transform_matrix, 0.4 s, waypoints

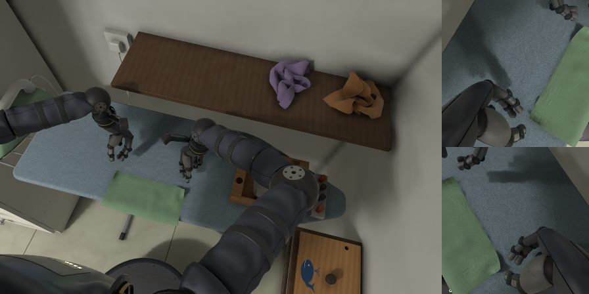R 463 -123 939, -63 -8 -78, 69 42 -59, 16, tips 15 31 124, 24 63 126, 6 63 125, -10 40 66, -21 39 59. L 473 116 938, -66 14 -74, -63 44 64, 17, tips 14 -31 124, 23 -63 125, 6 -62 125, -10 -40 66, -21 -39 59. Base. Camera 120 -253 1833, 47 5 -88, 22 -97 7
right matrix: -0.372 0.686 -0.626 0.463 0.904 0.421 -0.076 -0.123 0.211 -0.594 -0.776 0.939; gripper: 0.016; thumb: 0.015 0.031 0.124; index: 0.024 0.063 0.126; middle: 0.006 0.063 0.125; ring: -0.010 0.040 0.066; little: -0.021 0.039 0.059
left matrix: -0.419 -0.629 -0.655 0.473 -0.886 0.442 0.143 0.116 0.200 0.640 -0.742 0.938; gripper: 0.017; thumb: 0.014 -0.031 0.124; index: 0.023 -0.063 0.125; middle: 0.006 -0.062 0.125; ring: -0.010 -0.040 0.066; little: -0.021 -0.039 0.059
base: 0.000 0.000 0.000

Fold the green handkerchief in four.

right matrix: -0.391 0.728 -0.562 0.464 0.896 0.440 -0.054 -0.128 0.208 -0.525 -0.825 0.960; index: 0.024 0.063 0.125; little: -0.021 0.040 0.059
left matrix: -0.454 -0.637 -0.623 0.478 -0.866 0.480 0.141 0.121 0.209 0.603 -0.770 0.957; index: 0.023 -0.062 0.125; little: -0.021 -0.039 0.060
